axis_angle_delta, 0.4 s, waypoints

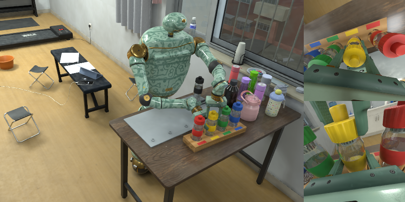R 643 21 841, 97 10 -21, 11 -99 0, 60. L 640 21 921, 1 0 -100, -43 -90 0, 59. Base. Camera 1643 -928 1840, -74 40 -54, 44 90 6

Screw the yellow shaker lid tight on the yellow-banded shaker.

right position: 0.1 0.0 0.0; rotation: 0.81 0.58 -0.08 0.3; gripper: 5.0
left position: -0.1 0.1 -0.3; rotation: -0.01 0.01 -1.00 44.8; gripper: 4.9
base: 0.0 0.0 0.0
